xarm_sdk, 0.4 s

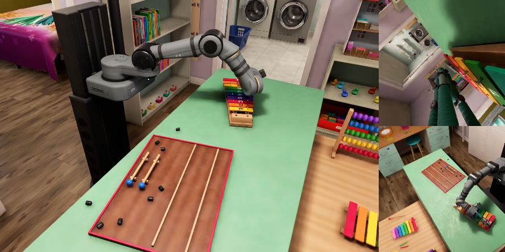R 563 399 86, -31 92 -25, 9 -24 -97, 15. Base. Camera 877 -885 665, -36 73 -58, 89 46 2
arm.set_servo_cartesian([563.3, 399.3, 85.8, -104.6, -0.3, 18.7])
arm.set_gripper_position(103)
base.move(0.0, 0.0, 0.0)

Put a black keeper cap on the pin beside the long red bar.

arm.set_servo_cartesian([561.8, 401.5, 73.1, -103.0, -0.6, 18.7])
arm.set_gripper_position(58)
base.move(0.0, -0.2, 0.0)
